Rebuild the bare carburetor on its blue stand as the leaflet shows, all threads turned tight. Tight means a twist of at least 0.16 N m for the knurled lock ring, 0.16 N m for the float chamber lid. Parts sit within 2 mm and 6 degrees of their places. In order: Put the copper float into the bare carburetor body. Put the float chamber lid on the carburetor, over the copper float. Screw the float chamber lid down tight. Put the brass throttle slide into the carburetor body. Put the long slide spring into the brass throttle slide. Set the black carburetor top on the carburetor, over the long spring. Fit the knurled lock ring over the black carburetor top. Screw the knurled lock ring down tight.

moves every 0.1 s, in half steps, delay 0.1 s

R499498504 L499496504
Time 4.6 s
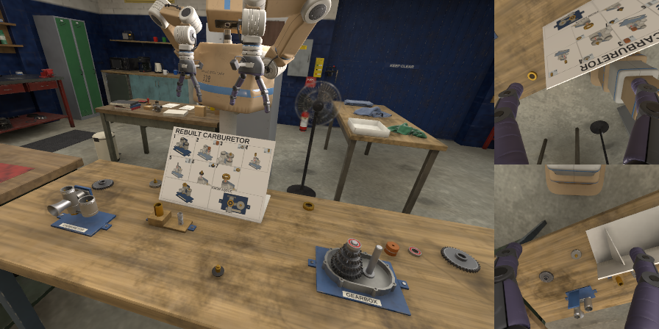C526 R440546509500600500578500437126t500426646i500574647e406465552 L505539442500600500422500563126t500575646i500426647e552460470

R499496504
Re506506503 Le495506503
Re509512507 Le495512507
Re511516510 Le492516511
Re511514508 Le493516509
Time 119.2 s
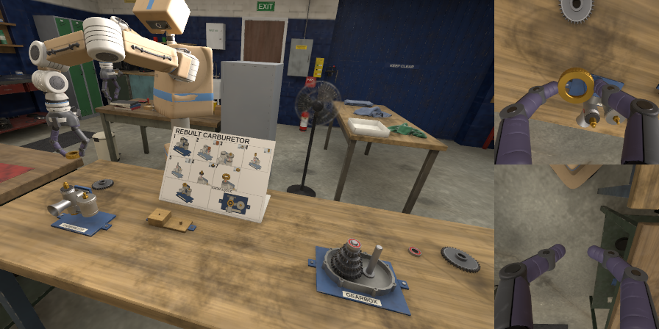C526 R319564575500600500473500404026t500478646i500521647e319477625 L352587435501600500600499507037t500527646i500473646e404498430

hold
hold
hold
hold
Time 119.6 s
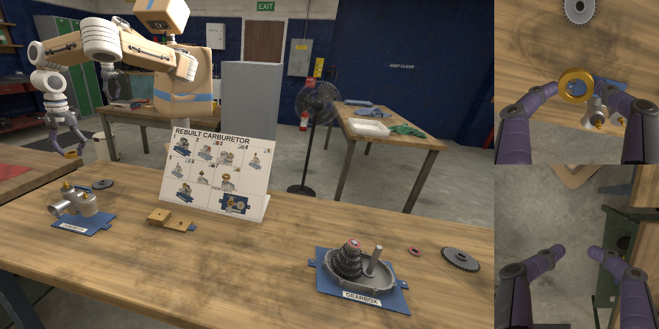C526 R319564576500600500472500404026t500478646i500521647e320477628 L351587435500600500600500506037t500527646i500473646e401498431

hold
hold
hold
hold
L510496485500488500500
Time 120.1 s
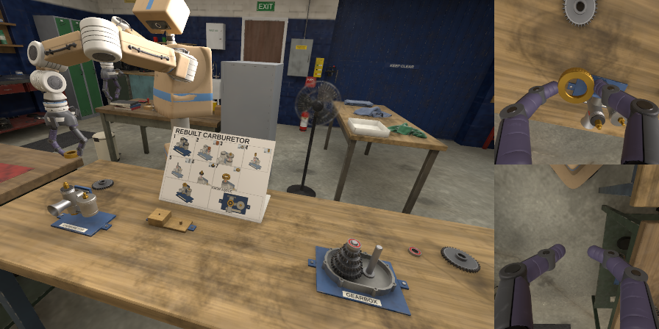C526 R319564576500600500472500404026t500478646i500521647e320477627 L351587435500600500600500506037t500527646i500473646e401498431

L517496466500472500500
L524494449500454500500
L528492438500440500500
L534490428500424502500e525498486
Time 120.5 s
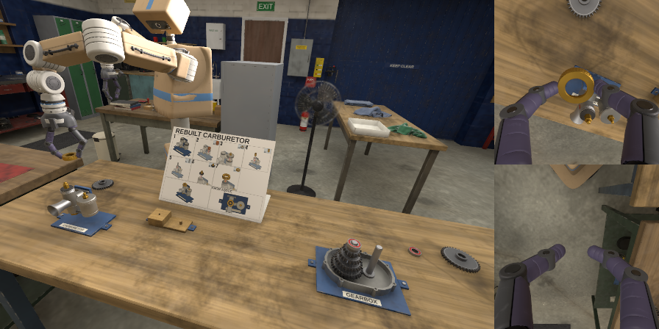C526 R319564576500600500472500404026t500478646i500521647e320477627 L353586428501600500597499525037t500527646i500473646e404499428

L537490421498414502500e524496488
L535494422498418500500e516508490
L531506430500426500500e509518491
L524524451500444500500
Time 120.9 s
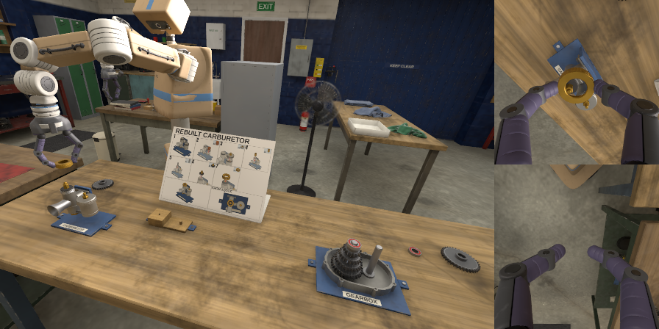C526 R319564576500600500472500404026t500478646i500521647e320477628 L360585412500600500566500575037t500527646i500473646e410500425

L514536476498466500500
L507534493498484500500
L502524502
L501510504
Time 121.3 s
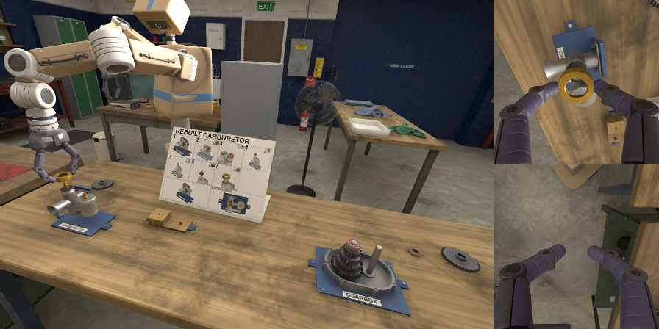C526 R319564576500600500472500404026t500478646i500521647e320477628 L363593404500600501541499591037t500527646i500473646e411505423

hold
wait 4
L501496504
hold
L501496504
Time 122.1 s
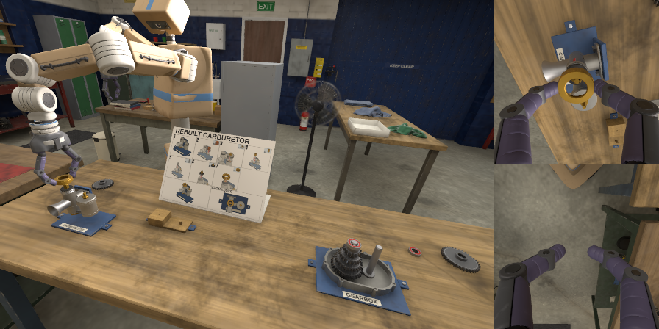C526 R319564576500600500472500404026t500478646i500521647e320477628 L363594404500600500541500591037t500527646i500473646e411506423

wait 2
L501508504
L501520504
L501526504
L502524502
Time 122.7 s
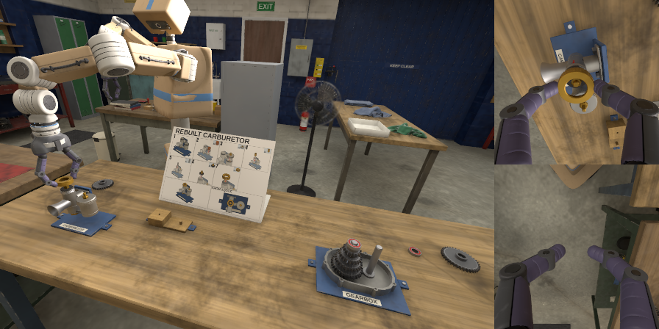C526 R319564576500600500472500404026t500478646i500521647e320477628 L363597405500600500541500591037t500527646i500473646e410507423

L502520502
L501514504
L503506505
hold
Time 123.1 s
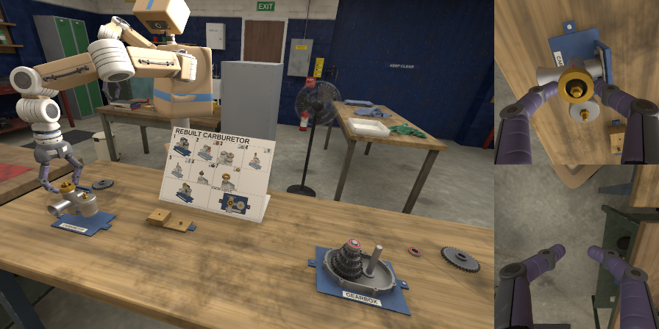C526 R319564576500600500472500404026t500478646i500521647e320477628 L363602404500600500541500591037t500527646i500473646e410510423

hold
L501500504500546500500
L501500504500594500500
L504500503500616500500
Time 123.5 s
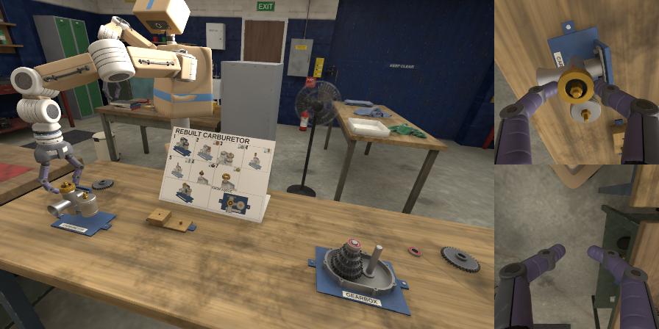C526 R319564576500600500472500404026t500478646i500521647e320477627 L363602404500600500552500586037t500527646i500473646e410510423

L504500503500620500500e493500503
L501500504500620500500
L501500504500618500500e491506505
L501500504500618500500
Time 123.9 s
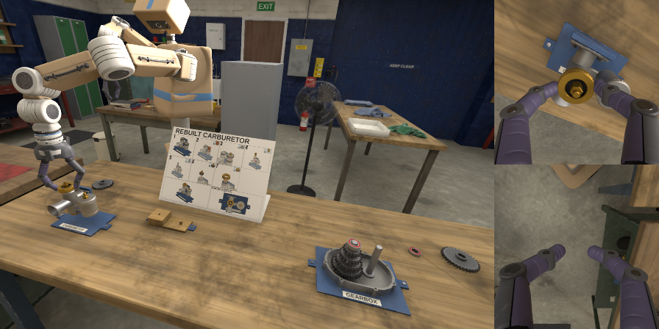C526 R319564576500600500472500404026t500478646i500521647e320477627 L363602404500600500599500517037t500527646i500473646e409509424

L501500504500618500500e496506499
L501500504500618500500
L503500505500618500500e496508501
L503500505500618500500
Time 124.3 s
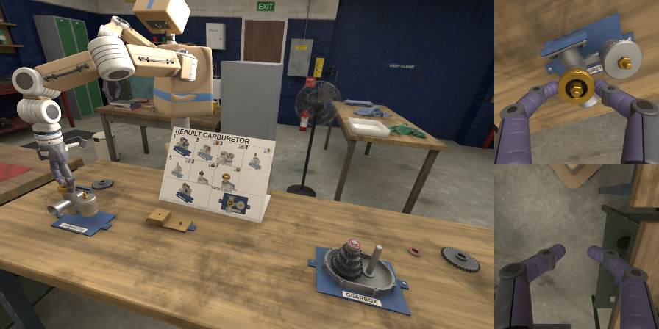C526 R319564576500600500472500404026t500478646i500521647e320477627 L363602404500600500577500436037t500527646i500473646e409509424

L503500505500620500500e493504503
L501500504500620500500e491506503
L503500505500616500500e491506505
L503500505500616500500
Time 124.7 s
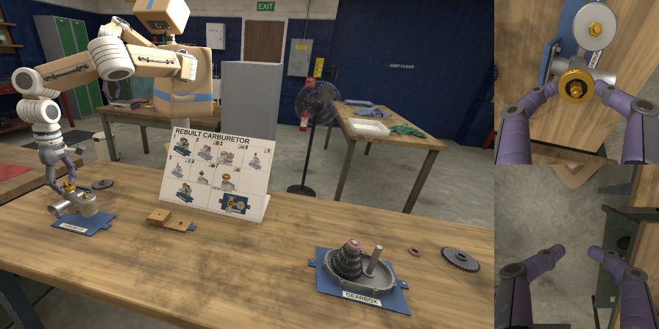C526 R319564576500600500472500404026t500478646i500521647e320477627 L363602404500600500501500400037t500527646i500473646e409509424

L503500505500618500500e491504505
L503500505500616500500e493512503
L503500505500618500500
L503500505500618500500e491506505
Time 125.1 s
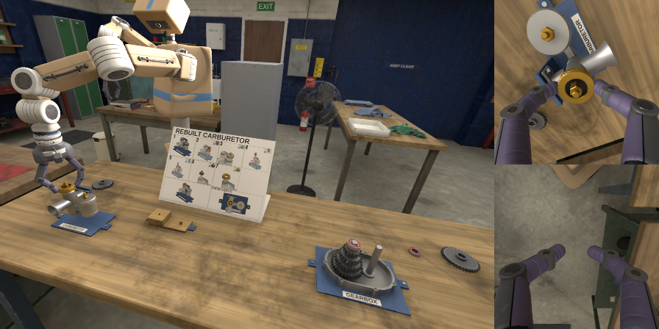C526 R319564576500600500472500404026t500478646i500521647e320477627 L363602404500600501425500434037t500527646i500473646e409509424

L503500505500620500500
L503500505500618500500e491504505
L503500505498620500500
L503500505500618500500e493504503
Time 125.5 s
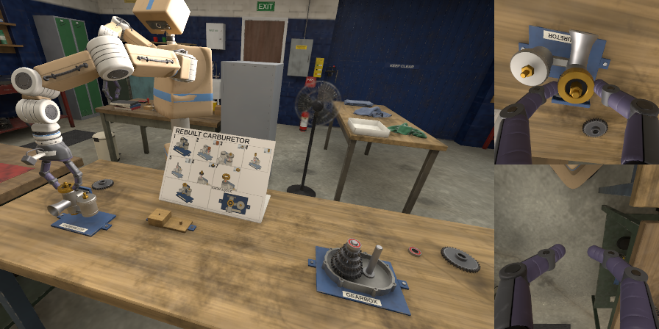C526 R319564576500600500472500404026t500478646i500521647e320477627 L363602404500600500401500514037t500527646i500473646e409509424

L503498505500620500500
L504500503500616500500
L504500503500608500500
L503498505500570500500
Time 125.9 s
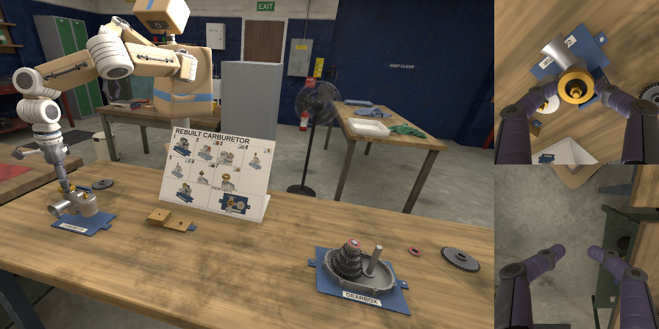C526 R319564576500600500472500404026t500478646i500521647e320477627 L363602404500600500446500584037t500527646i500473646e409508424

L502500502500526500500
L502500502
hold
Lt500488496i500519494
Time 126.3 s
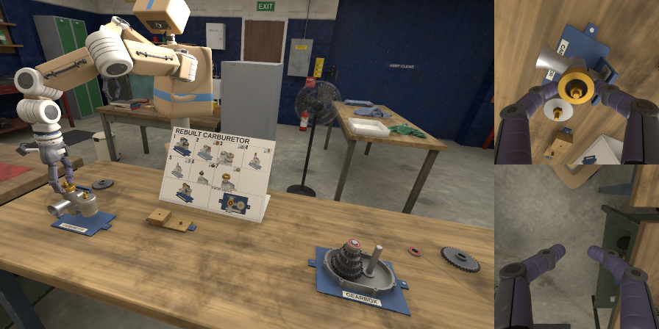C526 R319564576500600500472500404026t500478646i500521647e320477627 L363602404500600500474500597037t500527646i500473647e408506425

Lt500496499i500507499
L504500503500498500500t500501500i500499500
L504500503500496500500t500503500i500497500
L504498503500488500500t500505500i500495500
L502498502500466500500t500506500i500495500
L501496504500442500500t500504500i500497500
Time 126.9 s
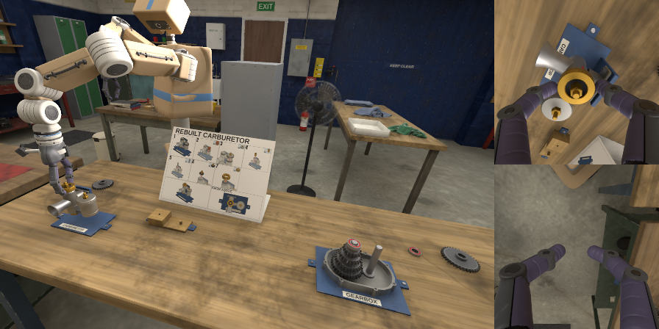C526 R319564576500600500472500404026t500478646i500521647e320477627 L363603404500600500468500595046t500531646i500469647e408507425

L501496504500418500500
L504496503500398500500
L504496503500388500500
L504498503500390500500
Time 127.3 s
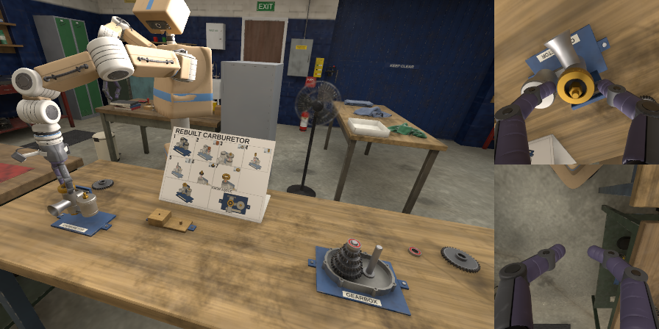C526 R319564576500600500472500404026t500478646i500521647e320477627 L363602404500600500417500555050t500534646i500467647e409509424

L502498502500390500500
L502496502500388500500
L504496503500386500500
L504496503500390500500e494508501
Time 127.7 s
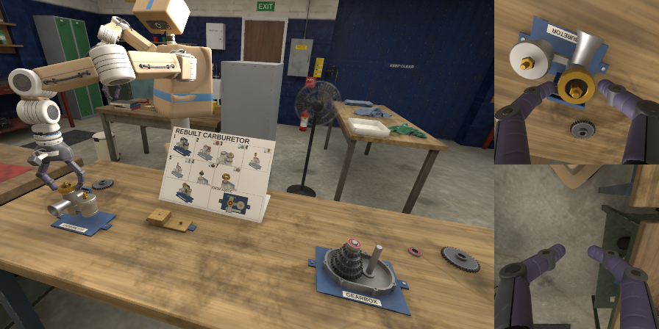C526 R319564576500600500472500404026t500478646i500521647e320477628 L363602404500600500403500475050t500534646i500467647e410513423

L501496504500390500500e491498503
L501498504500388500500e491496505
Re502506498 L501498504500388500500
L502494502500386500500e493500503
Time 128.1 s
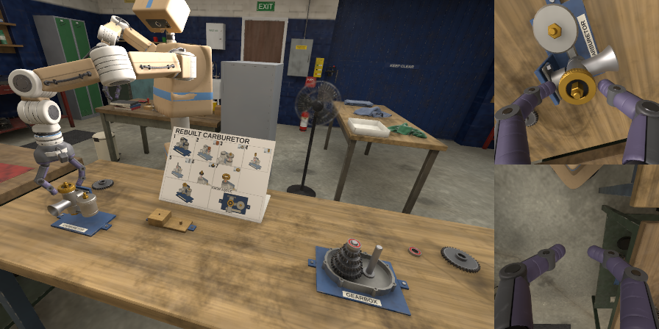C526 R319564576500600500472500404026t500478646i500521647e320476627 L363602404500600500452500412050t500534646i500467647e410514423

L503498505500386498500
L499492504500390500500e489496502
L504498503500390500500e494500501
L504496503500386500500e494496501
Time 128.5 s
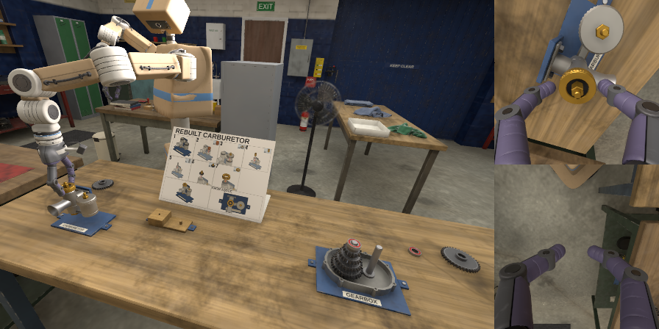C526 R319564576500600500472500404026t500478646i500521647e320477627 L363602405500600500533500406050t500534646i500467647e410514423

L502496502500388500500
L501496504500390500500e491500503
L501498504500390500500
L502496502500394500500e491502503
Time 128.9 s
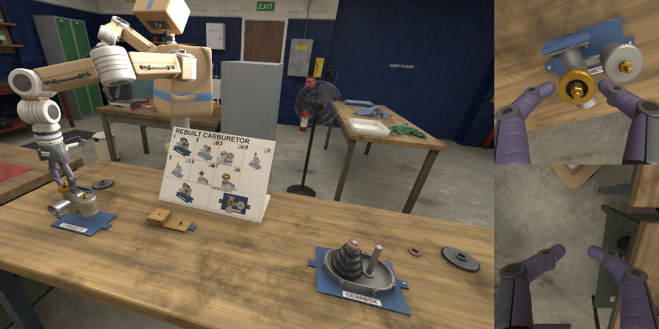C526 R319564576500600500472500404026t500478646i500521647e320477627 L363602404500600500592500460050t500534646i500467647e410514423

L504496503500434500500
L504496503500474500500
hold
hold
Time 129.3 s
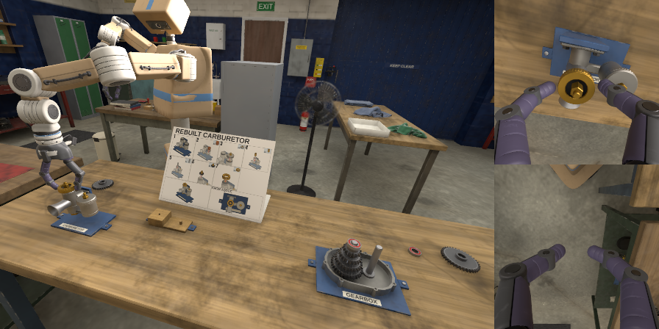C526 R319564576500600500472500404026t500478646i500521647e320477627 L363602404500600500600500500050t500534646i500467647e410514423

Lt500495500i500505500
hold
Li500505500
Lt500495500i500505500
Li500501500
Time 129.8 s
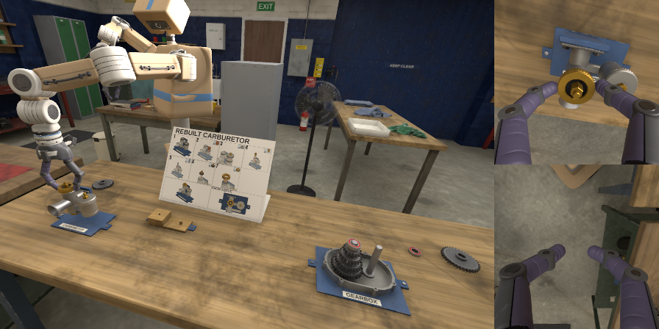C526 R319564576500600500472500404026t500478646i500521647e320477627 L363602404500600500600500500041t500529646i500471647e410514423

Lt500498500i500504499
Lt500492498i500514496
Lt500486496i500523493
L501496504500508500500t500484495i500525492
L501496504500550500500t500483494i500525491
L501496504500594502500
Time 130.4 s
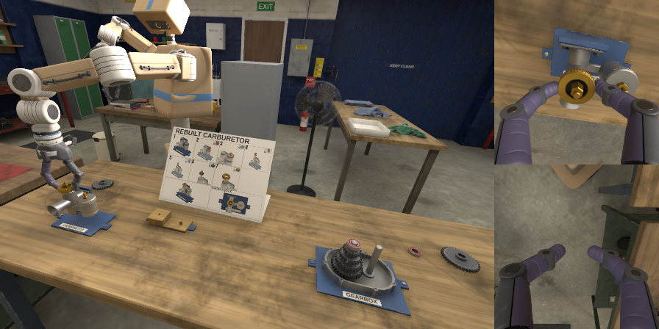C526 R319564576500600500472500404026t500478646i500521647e320477627 L363602404500600500600500493037t500527646i500473646e410514423

L501496504500614502500e493484505
L502496502500620500500
L501496504500622500500
L501496504500618500500
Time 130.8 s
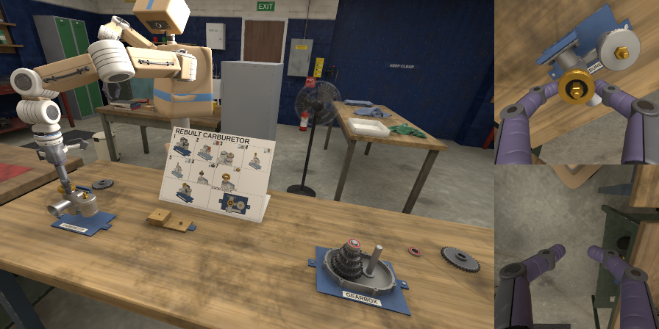C526 R319564576500600500472500404026t500478646i500521647e320477627 L363602404500600501561501421037t500527646i500473646e409511423

L501496504500618500500e491498503
L501496504500620502500
L501496504500620502500e498502500
L501496504500622500500
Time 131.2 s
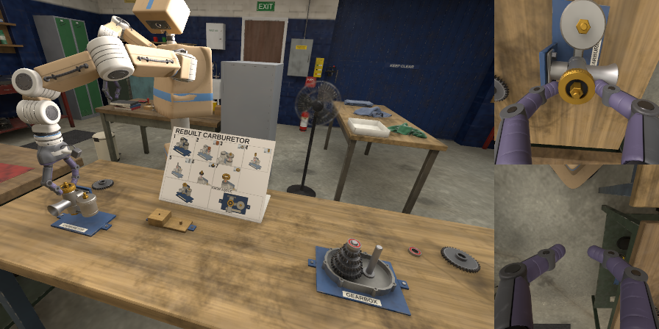C526 R319564575500600500472500404026t500478646i500521647e320477627 L363603404500600501478501403037t500527646i500474646e409509424

L501496504500622500500e491506503
L501496504500622500500e494510499
L501496504500618500500
L501496504500618500500e491502503
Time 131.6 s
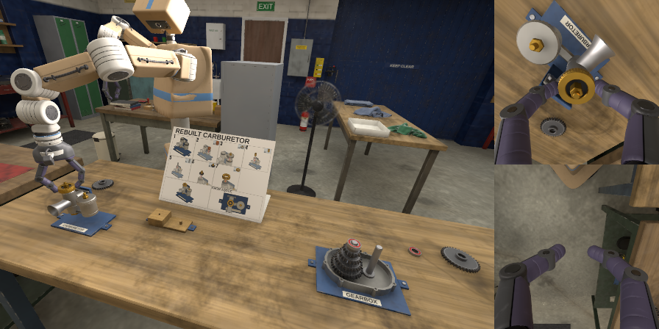C526 R319564575500600500472500404026t500478646i500521647e320477627 L363603404500600501410501457037t500527645i500474646e409510424

L501496504500620500500
L503496505500618500500e493502503
L503496505500620502500
L503496505500620502500e500506500
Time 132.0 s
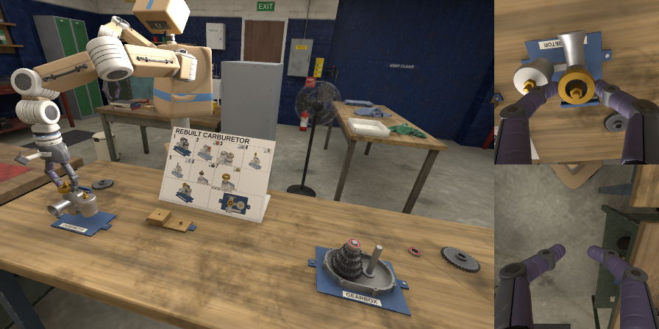C526 R319564576500600500472500404026t500478646i500521647e320477627 L363603404501600500410500543037t500527645i500473646e408509424

L503496505500618500500
L501496504500610500500
L501496504500572500500
L503496505500526500500
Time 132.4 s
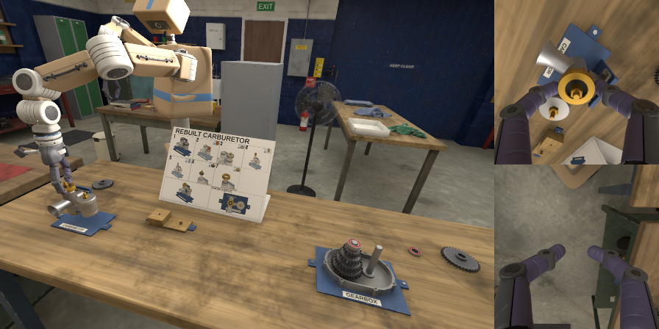C526 R319564576500600500472500404026t500478646i500521647e320477628 L363603404500600500470500595037t500527645i500473646e409508424

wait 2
Lt500492498i500513497
L503496505500498500500t500499500i500501500
L503496505500494500500t500502500i500498500
L504496503500488500500t500504500i500496500
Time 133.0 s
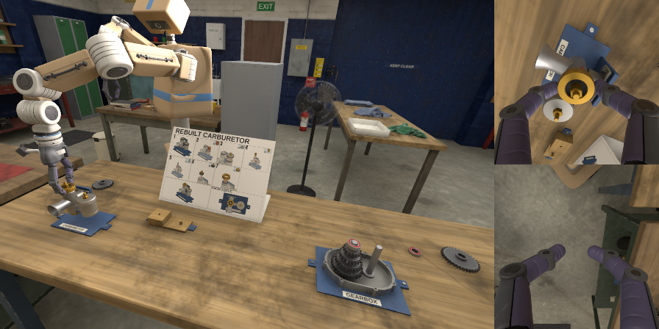C526 R319564576500600500472500404026t500478646i500521647e320477628 L363603404500600500474500597039t500527646i500472646e409508424

L502496502500468500500t500504500
L502496502498444500500
L502496502498418500500t500502500i500498500
L502498502500398500500
